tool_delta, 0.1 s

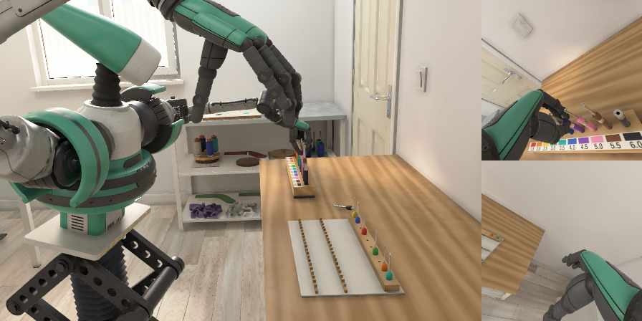R -2 88 506, 0 100 0, 97 0 -23, 96, tips 15 -12 123, 21 106 124, 4 106 125, -13 107 122, -28 104 102. L 192 392 1434, 9 99 9, -94 12 -31, 4, tips 16 -37 124, 24 -55 126, 6 -56 125, -10 -43 56, -22 -42 51. Base. Camera 522, -1 28 96, 100 5 0

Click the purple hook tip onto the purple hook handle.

R501501500 L499499505492502500496t502485495i497510496m499508496r500500500l500500500 B500500500
